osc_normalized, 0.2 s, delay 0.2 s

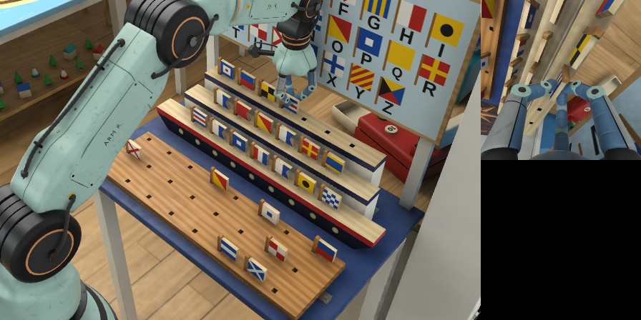R 621 -5 951, 6 0 -100, 100 -1 6, 6, tips 0 -15 146, 7 6 144, -7 6 144. Base. Camera -236 -592 1733, 55 47 -69, 67 -74 2

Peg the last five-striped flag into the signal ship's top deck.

[-0.006, 0.001, 0.082, 0.000, 0.000, 0.000, 0.51, 0.000, -0.020, 0.000, 0.029, 0.013, 0.006, -0.032, 0.013, 0.006, 0.000, 0.000, 0.000]
